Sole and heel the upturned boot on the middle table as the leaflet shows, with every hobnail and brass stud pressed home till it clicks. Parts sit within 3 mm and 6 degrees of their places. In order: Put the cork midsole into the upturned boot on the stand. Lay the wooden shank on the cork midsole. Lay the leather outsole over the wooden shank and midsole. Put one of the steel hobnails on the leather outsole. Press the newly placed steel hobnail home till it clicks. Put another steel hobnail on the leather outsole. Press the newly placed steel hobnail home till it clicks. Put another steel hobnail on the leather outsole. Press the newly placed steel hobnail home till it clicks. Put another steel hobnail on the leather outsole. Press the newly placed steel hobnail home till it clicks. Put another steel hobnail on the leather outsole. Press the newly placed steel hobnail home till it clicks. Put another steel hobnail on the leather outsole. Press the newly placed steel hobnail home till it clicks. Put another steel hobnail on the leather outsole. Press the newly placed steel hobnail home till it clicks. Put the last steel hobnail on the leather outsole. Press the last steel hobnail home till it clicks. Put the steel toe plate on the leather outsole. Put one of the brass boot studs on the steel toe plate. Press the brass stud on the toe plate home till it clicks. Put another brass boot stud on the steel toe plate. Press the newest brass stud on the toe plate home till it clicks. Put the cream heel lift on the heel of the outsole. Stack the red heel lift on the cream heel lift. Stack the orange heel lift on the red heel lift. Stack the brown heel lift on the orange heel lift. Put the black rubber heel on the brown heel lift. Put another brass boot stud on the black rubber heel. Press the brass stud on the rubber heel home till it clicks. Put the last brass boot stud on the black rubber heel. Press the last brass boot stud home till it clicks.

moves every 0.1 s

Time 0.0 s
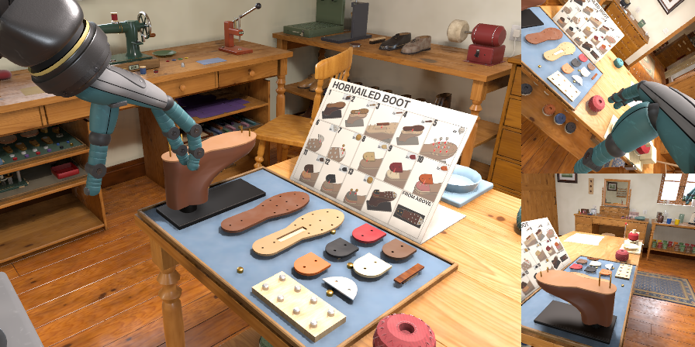C526 R474549359500600500578500562080t513490603i518589604m503590605e393529379

R501500500
B503498500
B511493501
B523486502
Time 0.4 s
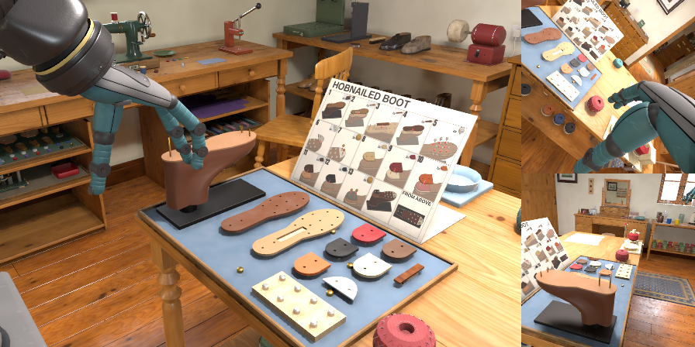C526 R476548359501600500578499562080t513490603i518589604m503590605e395529379

R504501501 B534479503
B544473504
B551468505
B557465505
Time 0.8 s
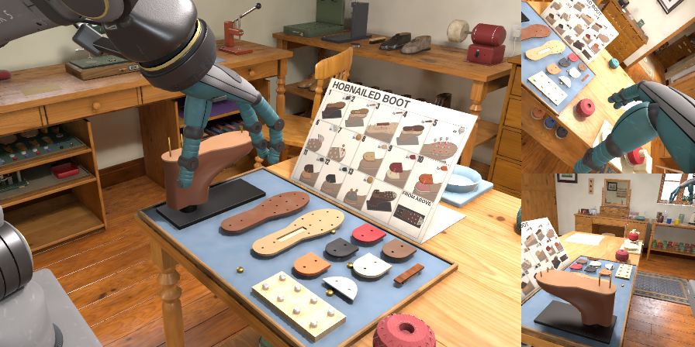C526 R498549363500600500577500563080t513490603i518589604m503590605e414529382

B559463505
B558464505
B554466505
B548470504
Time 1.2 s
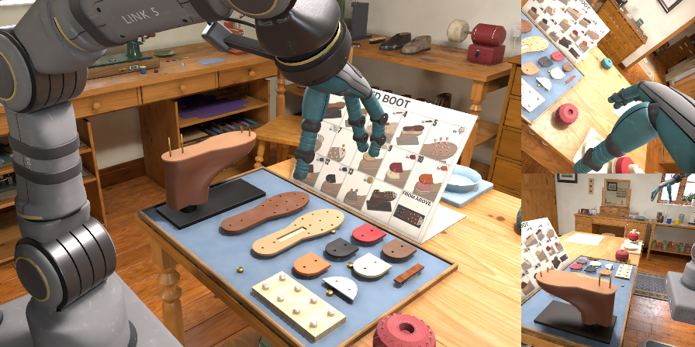C526 R524549368500600500577500564080t513490603i518589604m503590605e440529385

B540475504
B530482503
B518489502
hold
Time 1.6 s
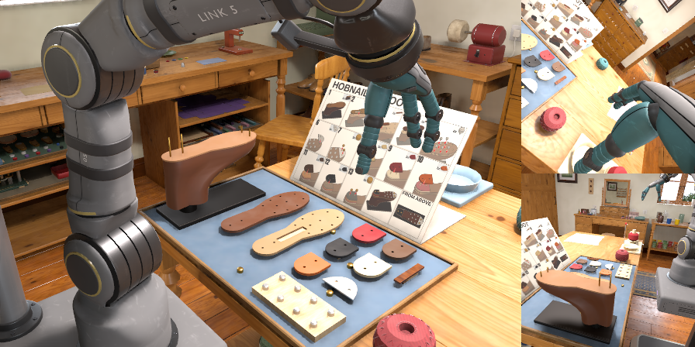C526 R537549370500600500576500565080t513490603i518589604m503590605e455529388

hold
hold
hold
hold
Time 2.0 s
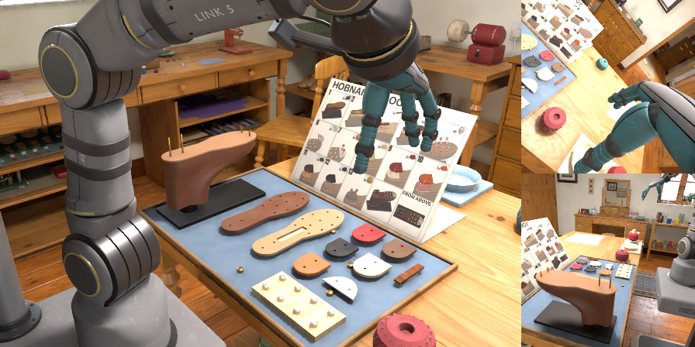C526 R536549370500600500576500565080t513490603i518589604m503590605e455529388

R502500501
R505504506499497502500
R512511517498492504500
R520521533495485507500
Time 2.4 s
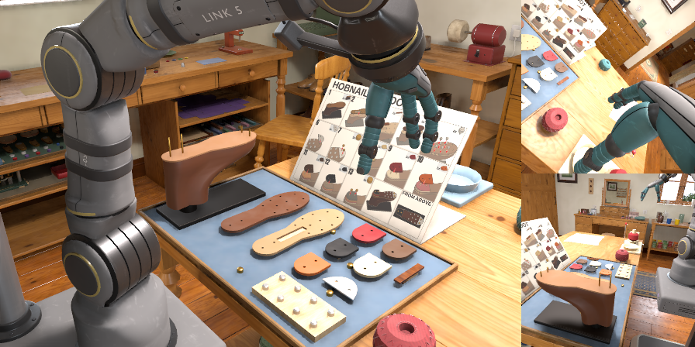C526 R538550372498600499574502568080t513490603i518589604m503590605e456529387

R528532552493477510500
R533541573491469512500
R532548593490461513500e547510495
R526552612490455512500e553515498
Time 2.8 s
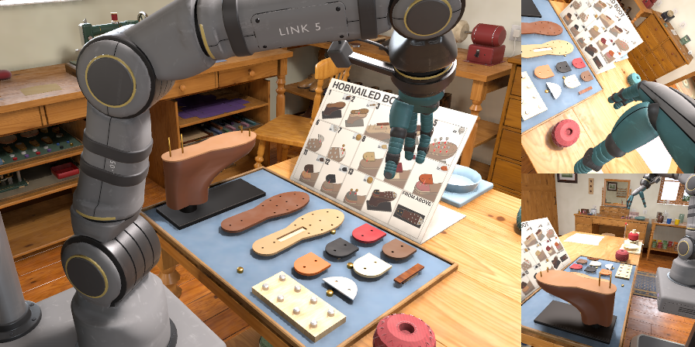C526 R547562393488598487547517586080t513490603i518589604m503590605e466531386

R515552626492450509500e557520503
R501548636495447506500e558525510
R485541640500446503500e557529517
R471532639504448501500e553532524
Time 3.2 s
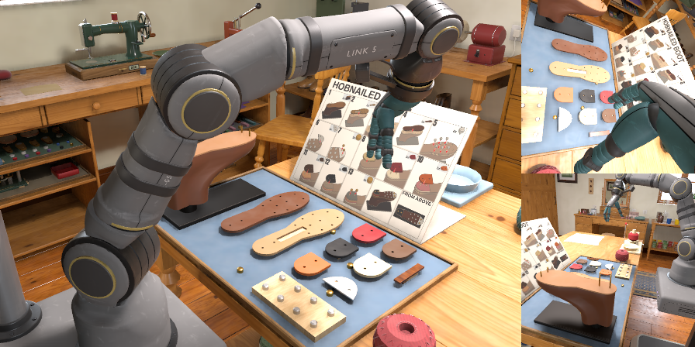C526 R547577433491596475494525597080t513490603i518589604m503590605e484537388

R460523631510452499500e547534528
R453513618514457499500e540535530
R452506602516463500500e533535530
R454499584517470501500e527532529
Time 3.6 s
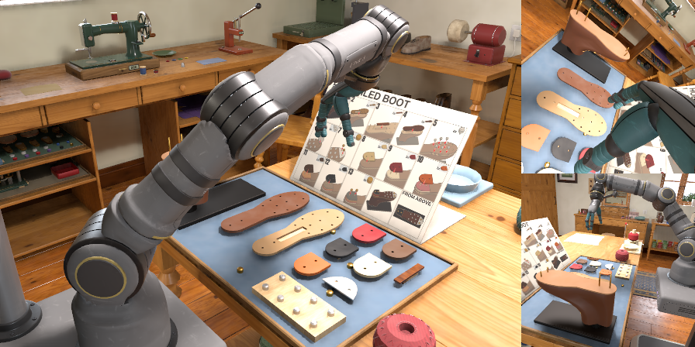C526 R534582469501599485452514587080t513490603i518589604m503590605e497548397

R460496566516477502500e521528525
R469495549514483502500e515523520
R478496533510489502500e510517514
R487497519
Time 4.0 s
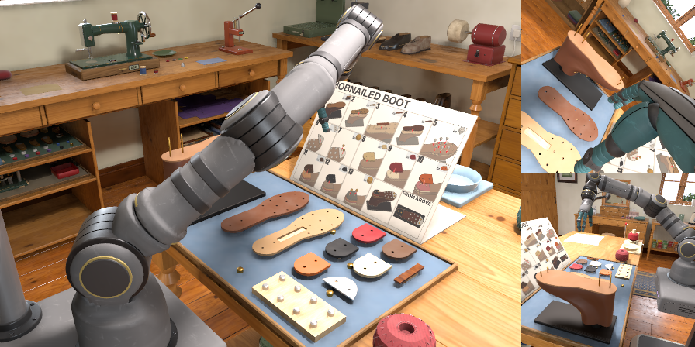C526 R524581484501600498437502577080t513490603i518589604m503590605e502556404

hold
R498499503
hold
hold
R501502500
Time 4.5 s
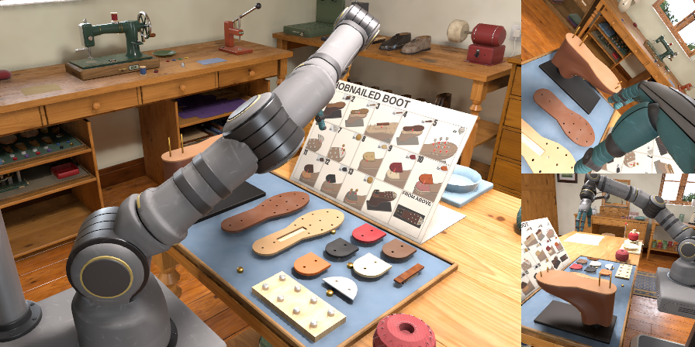C526 R523580486500600500436500577080t513490603i518589604m503590605e503557405

R501513499t500503501i500498501m500499500
R501528499t500510503i500493502m500496501
R501548499501500500500t500503501i500498501m500499500
R501563500t500499500m500499500
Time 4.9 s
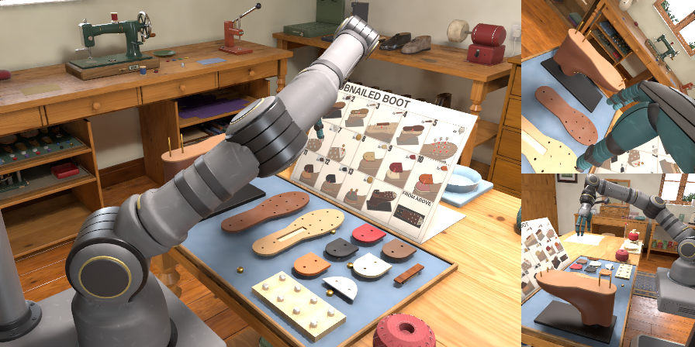C526 R524587486500600500436500577078t513495605i518585606m503587606e504558403

R502573500
R502577500
R502578500e516527490
R501578500
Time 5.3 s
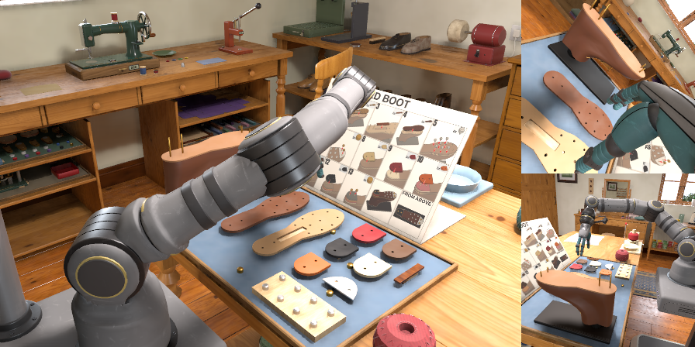C526 R524609486500600500436500577080t513492604i518586605m503588605e509563398

R501575499
R501570499
R500559499
R500547500
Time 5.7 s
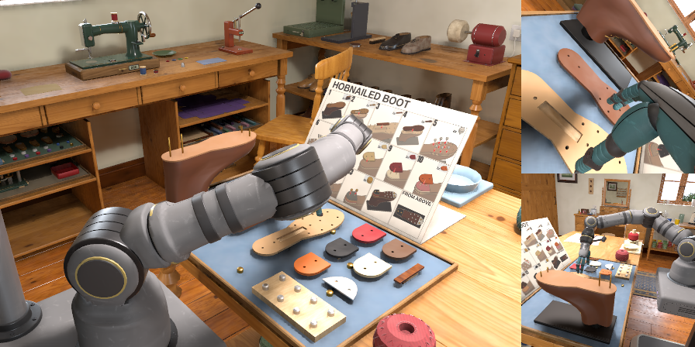C526 R524631486500600500436500576080t513492604i518586605m503588605e513572397

R500530500
hold
hold
hold
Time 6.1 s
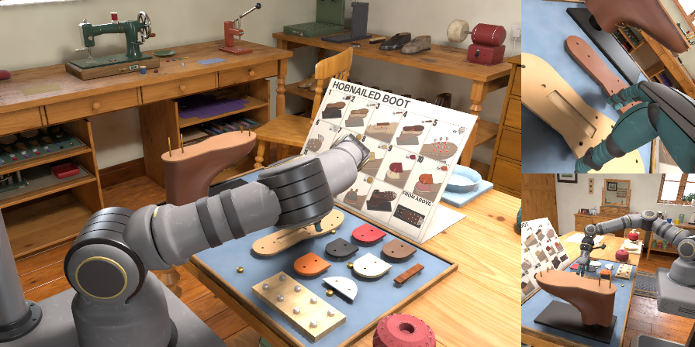C526 R524639486500600500436500576080t513492604i518586605m503588605e514575398

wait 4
R501499500
hold
hold
hold
R500505499
R500512498
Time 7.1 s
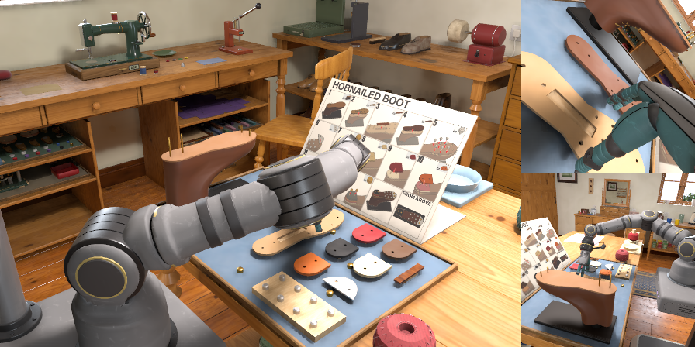C526 R525639486500600500436500577080t513492604i518586605m503588605e514575398

R499516498
R500516499
R500511499
hold
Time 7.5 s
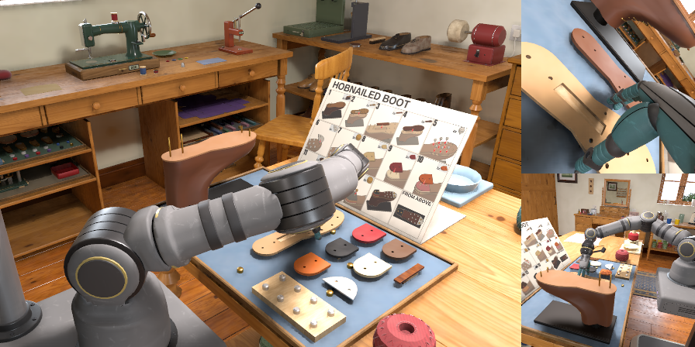C526 R524644486500600500436500576080t513492604i518586605m503588605e514577398

hold
Rt500505501i500498500m500498500
R500500500t500507501i500496500m500496500
Ri500495500m500496500
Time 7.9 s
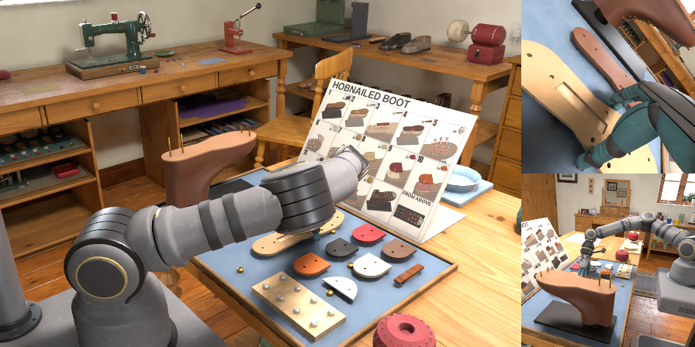C526 R524644486500600500436500576074t513497605i518583605m503585605e514577398

Rt500504500i500495500m500496500
Rt500503500i500495500m500495500
Rt500503500i500495500
Rt500501500i500495500m500500499
Rt500498500i500495500m500501500
Rt500505500i500498500m500498500
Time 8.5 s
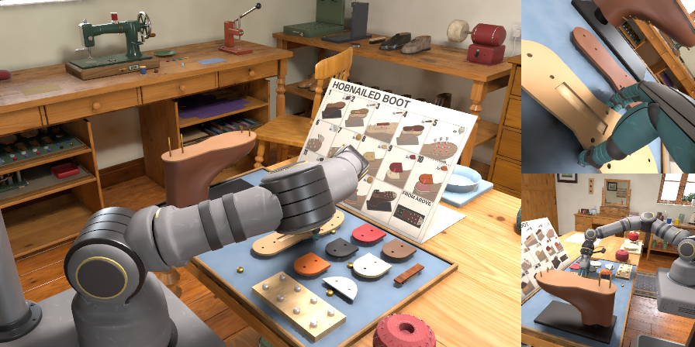C526 R524644486500600500436500576068t513498605i518576605m503582605e514577398

Rt500512501i500495501m500496501
Rt501519500i500492500m500494500
Rt501515501
Rt500515500i499490500m500494500
Ri499490500
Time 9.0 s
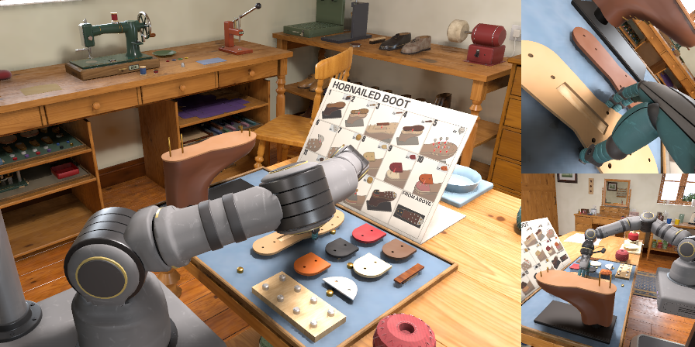C526 R524644486500600500436500577064t513501605i518576605m503580605e514577398

Rm500494500
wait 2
R500495500500499500500
R500489500
R499478500
R497467502
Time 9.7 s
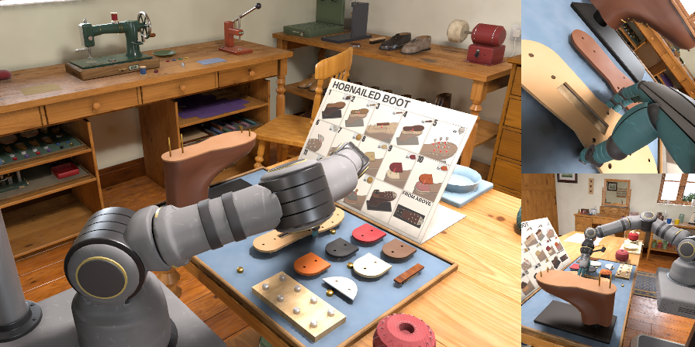C526 R524642486500600500435500576064t513501605i517576605m503580605e514576398

R489455507
R481446513
R472440518e488473507
R467436522
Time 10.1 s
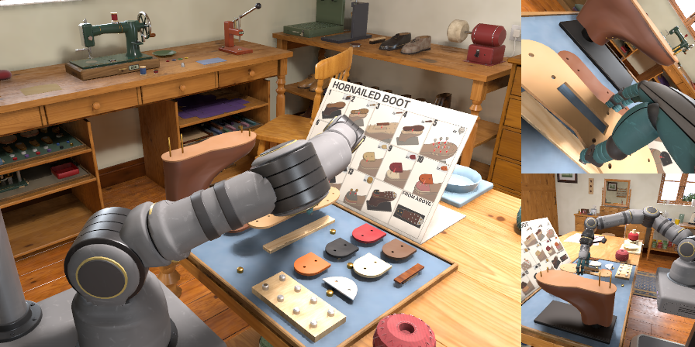C526 R520627489500600500435500576064t513501605i517576605m503580605e511569399

R465434524
R465434524
R464434524
R463435525
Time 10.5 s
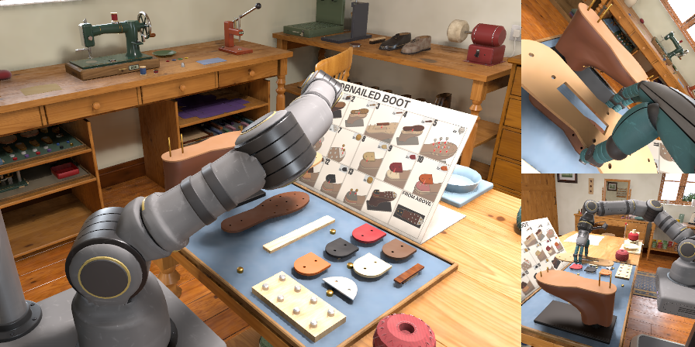C526 R510608496500600500435500576064t513501605i517576605m503580605e506561403

R458441528
R452449532
R446465537
R441479541
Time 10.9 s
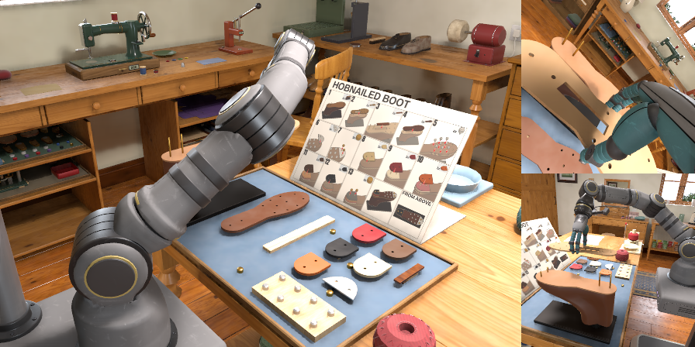C526 R496592505500600500435500576064t513501605i517576605m503580605e499555411

R438491543e479500537
R439498542
R450504534
R463508525
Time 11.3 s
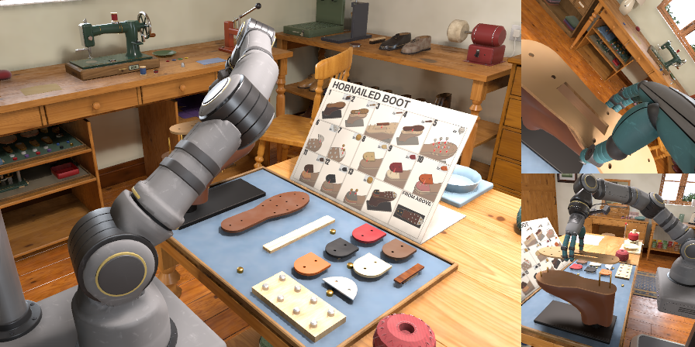C526 R478590518500600500435500576064t513501605i517576605m503580605e493555423

R479508514
hold
hold
hold
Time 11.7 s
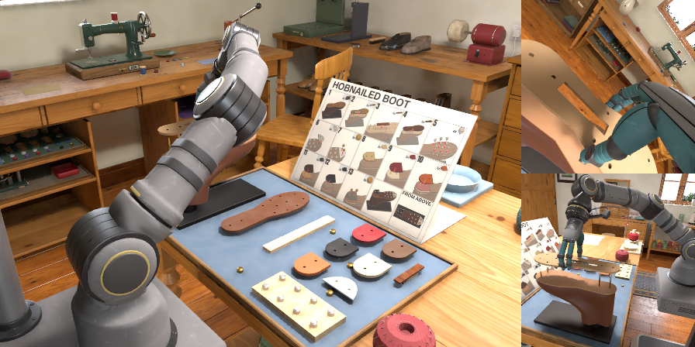C526 R472592521500600500435500576064t513501605i517576605m503580605e491556426

hold
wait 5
R501502500501500500500
R502506501501500499500
R502509502
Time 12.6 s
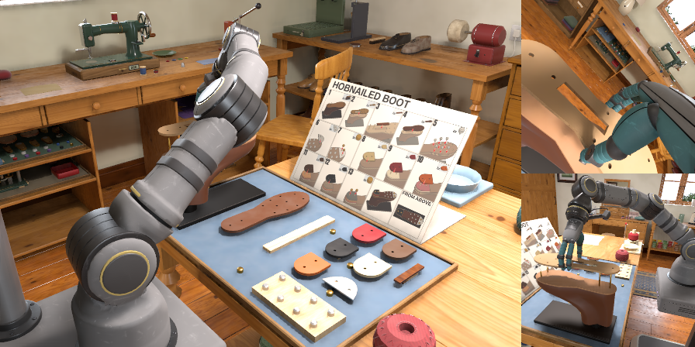C526 R472592522500600501435500576064t513501605i517576605m503580605e491556425

R501511501
R501513500
R501513499
R501510499
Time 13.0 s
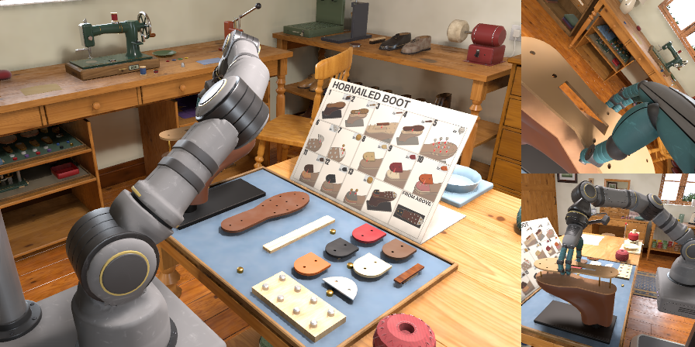C526 R473596522501600501435500576064t513501605i517576605m503580605e492557425

hold
hold
hold
hold
R501494499
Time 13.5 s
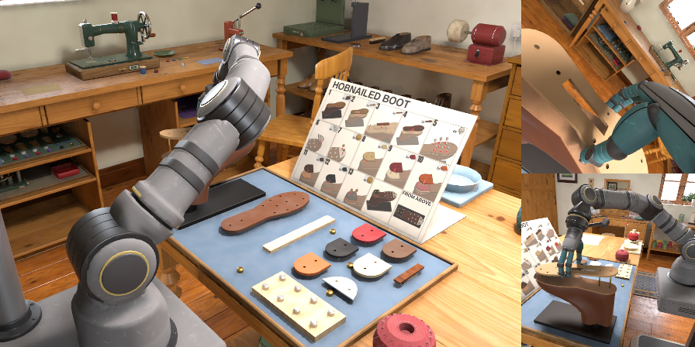C526 R473598522501600501435500576064t513501605i517576605m503580605e492557425

R501488499
R500483499
R500482499
R500487499
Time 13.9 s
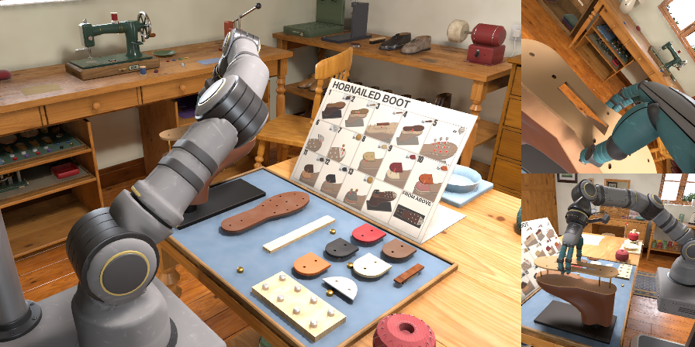C526 R473594522501600501435500576064t513501605i517576605m503580605e491556425

hold
hold
hold
hold
R501500500501500499500
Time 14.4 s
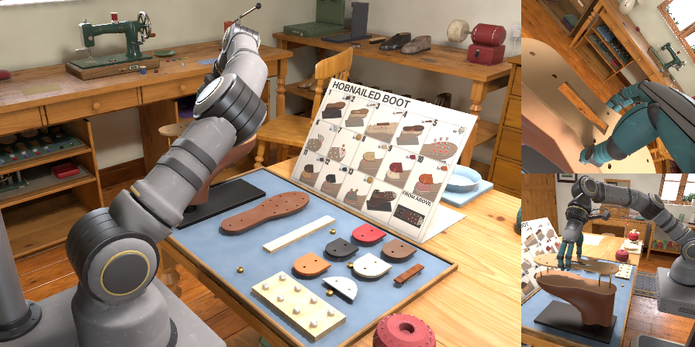C526 R473592522501600501435500576064t513501605i517576605m503580605e491556426

R500501500
R500503500
R500506500501500499500
R501508500
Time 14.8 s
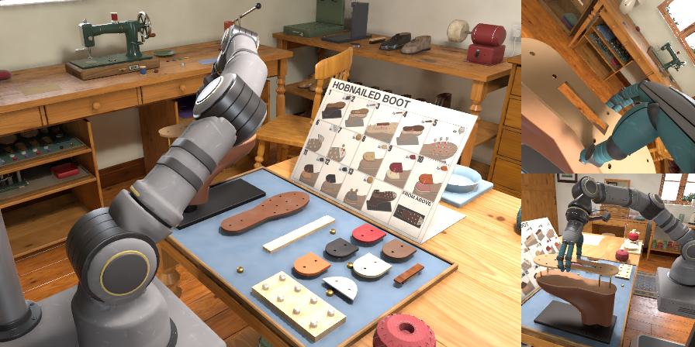C526 R472593522502600502435500576064t513501605i517576605m503580605e491556425

R501509500
R501510500
R500511499
hold
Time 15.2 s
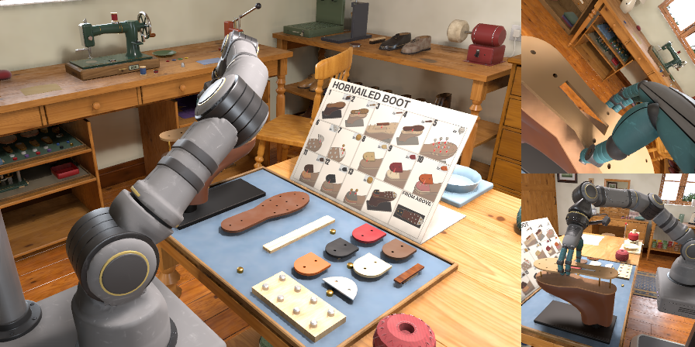C526 R473597522503600502435500576064t513501605i517576605m503580605e491556425

hold
hold
R501500499
hold
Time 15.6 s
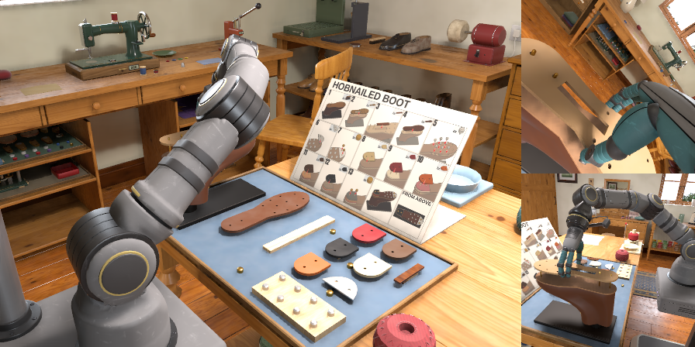C526 R472598522503600503435500576064t513501605i517576605m503580605e492556425

hold
R501504500
R501507500
R501510500
R501511499
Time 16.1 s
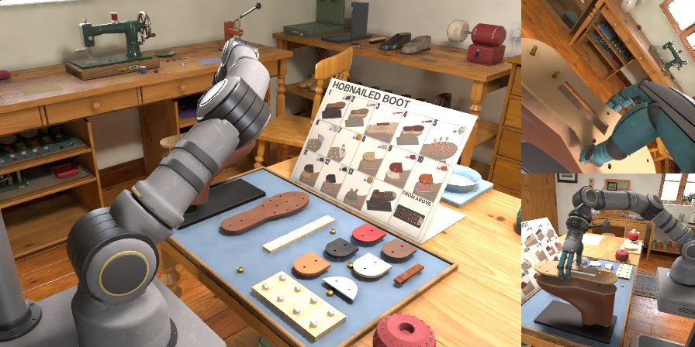C526 R473600522503600502435500576064t513501605i517576605m503580605e492557425

R501511499
R501511499
R501510500
R501510500
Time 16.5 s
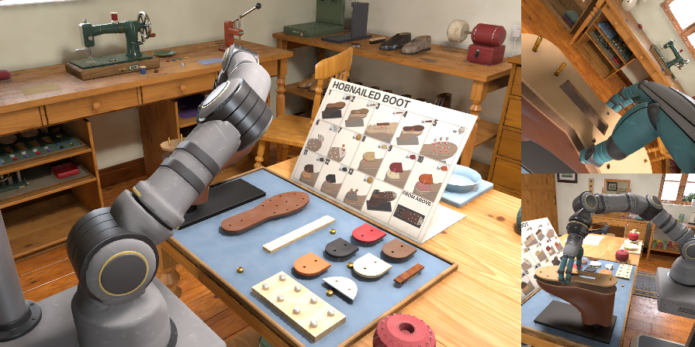C526 R473603522503600502435500576064t513501605i517576605m503580605e493557425

R500510500
R500509499t500511501i500492501m500496500
R500507499t500504500i500497500m500499500
Rt500499500i500501500m500501500
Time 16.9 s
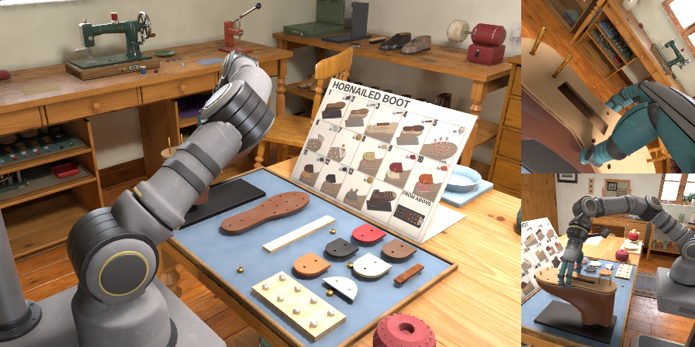C526 R473606522503600502435500576065t513501605i518576605m503580605e493558425

Rt500499500i500502500m500502500
Rt500499500i500502500m500502500
Rt500498500i500502500m500503500
Rt500495500i500506500m500505500
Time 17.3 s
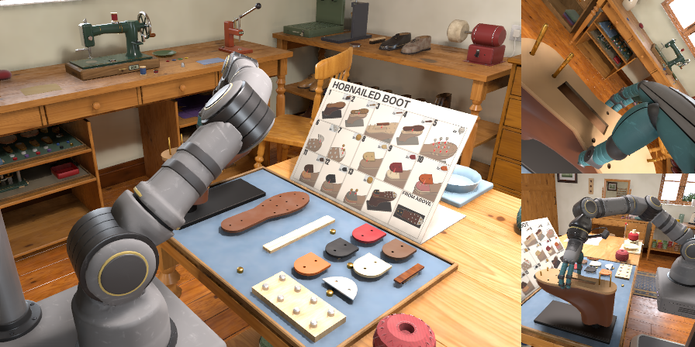C526 R473607522503600503435500576070t513498605i518579605m503583605e494558425

Rt500494499i500507500m500505500
Rt500495499m500503500
Ri500503500
Ri500502500
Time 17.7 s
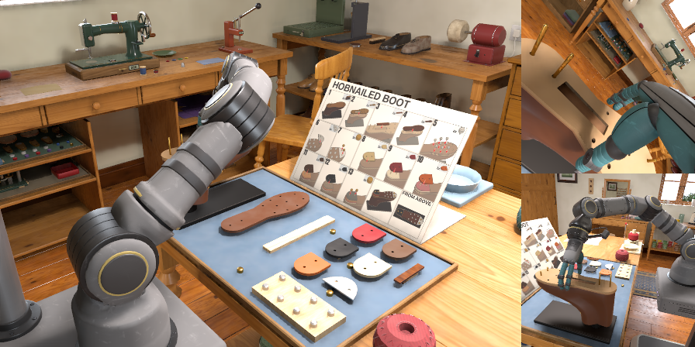C526 R473607522503600502435500576080t513492604i518586605m503587605e494558425

hold
hold
hold
R501489500
R501479500
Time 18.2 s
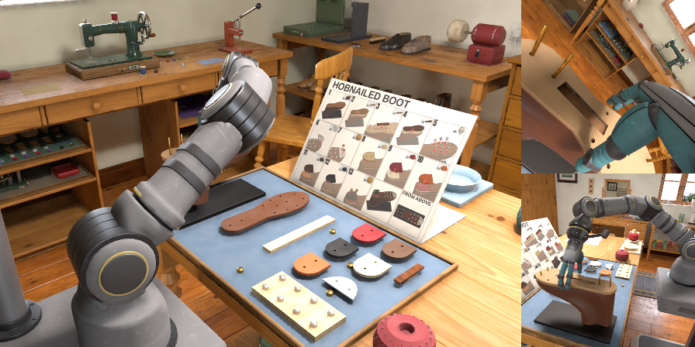C526 R473606522503600502435500576080t513492604i518586605m503587605e494558425

R501471500
R501470499
R501478499e497498501
hold
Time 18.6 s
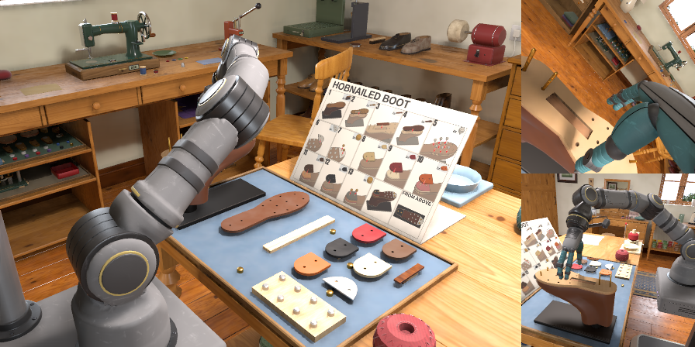C526 R473597522503600503435500576080t513492604i518586605m503587605e492556425

hold
hold
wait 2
Rm500499500
Rt500499500i499502499m500486499
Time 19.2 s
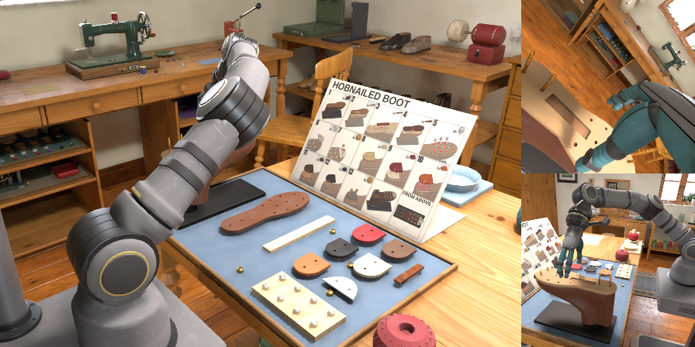C526 R473597522503600502435500576080t513492604i518586605m503586605e492557425

Rt500498500i497502499m500463487
Ri496503499m501454467
Rt500499500m502466461
Rt500499500i498503499m502485470
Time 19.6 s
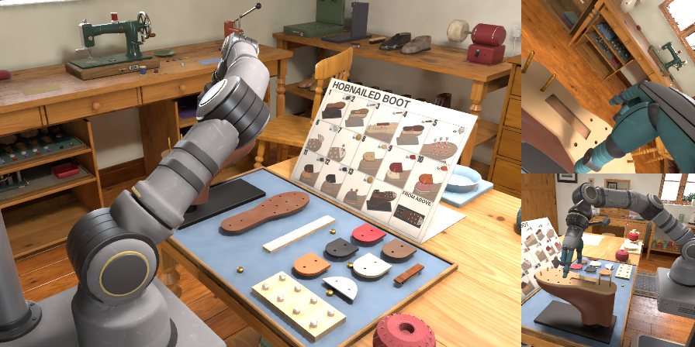C526 R473597522503600502435500576061t513490603i514588604m505539571e492557425

hold
Rm500499495
hold
R506499495t500505501i500495501
R516498488t500509500i499490499
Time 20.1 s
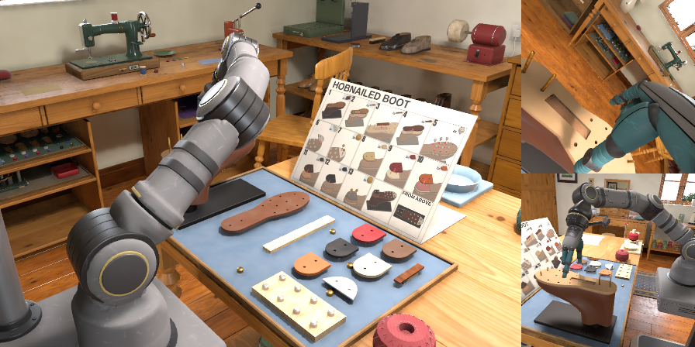C526 R473597522503600502435500576059t513491604i513588604m505537563e492557425

R530498477499500501500t500511495i500489495
R545497467t500513488i500488488
R555498460498500502500t500512487i500489488
R560499455t500511491i500490492
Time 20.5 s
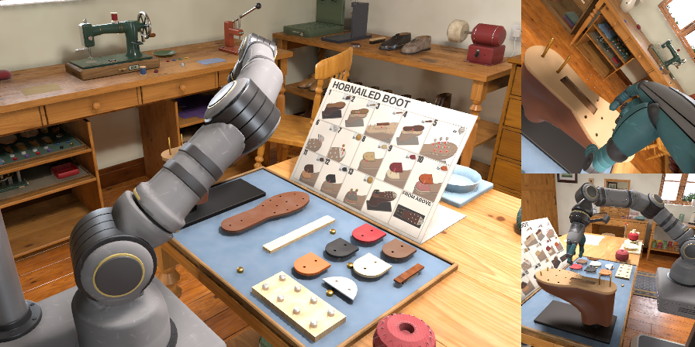C526 R484596514502600502435500576034t513507595i513571595m505537563e496556418

R562503454t501511496i501490497
R562507453t501510498i501491499e520507463
R561514454t501505499i501495500e519510464
R559520455500500499500i501496500e518512465
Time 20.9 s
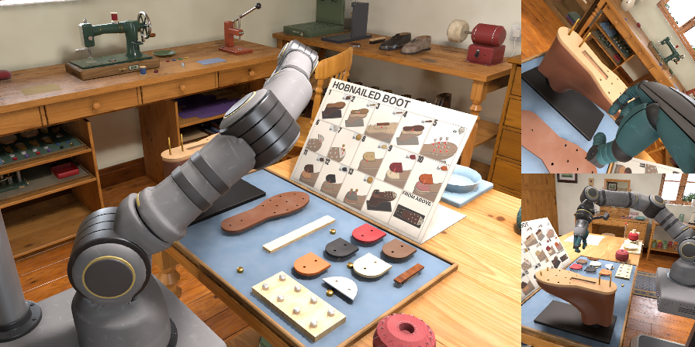C526 R502598501501600501435500576018t514518591i514560592m505537563e503557406

R558525455501500498500e517513466
R557528456i500498500
R557529456502500498500t500503500
R557529456502500497500t500501500i500497499
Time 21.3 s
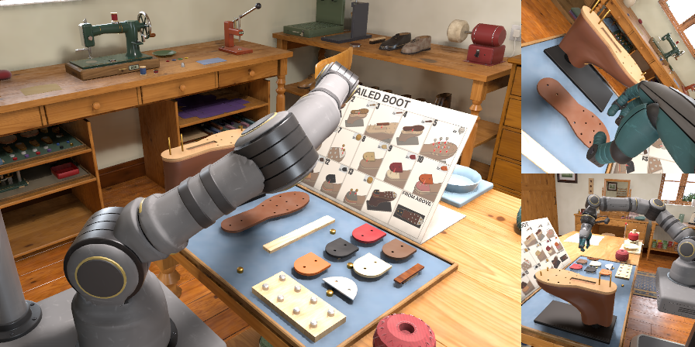C526 R520606488502600503435500576016t514518590i514558592m505537563e508561396

R557529456t500501500i500499500
R557530456502500497500t500501500i500498500
R557530456i500501500
R557530456502500497500
